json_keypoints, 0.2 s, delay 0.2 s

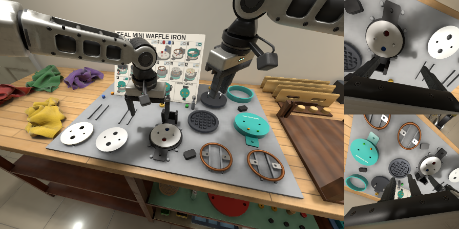R 461 -126 198, 13 4 -99, -57 82 -4, 32. L 480 87 91, 8 2 -100, 9 100 3, 110. Base. Head 1 42. Camera 123 2 409, 74 1 -67, 2 -100 0
{"right": {"points": [445.9, -130.7, 316.7, 475.8, -146.6, 198.7, 446.1, -104.4, 196.8]}, "left": {"points": [471.0, 84.0, 210.3, 485.6, 151.7, 92.7, 474.5, 22.2, 88.6]}, "base": [0.0, 0.0, 0.000], "head": [0.018, 0.733]}

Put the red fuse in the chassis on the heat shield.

{"right": {"points": [467.7, -91.3, 293.4, 521.6, -89.4, 183.1, 474.5, -70.9, 172.6]}, "left": {"points": [521.7, 172.6, 229.2, 542.3, 246.1, 116.1, 552.1, 116.7, 108.4]}, "base": [-0.2, 0.0, 0.000]}
